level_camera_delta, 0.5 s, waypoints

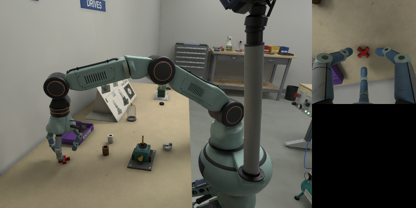R -324 449 596, -5 100 -3, -75 -6 -66, 59, tips 0 -38 147, 32 19 146, -32 18 147. Base. Camera 497, 2 38 92, 100 -4 0

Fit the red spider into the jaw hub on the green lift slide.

R503525499503499495491t500502500i497498501m504499499 B500500500
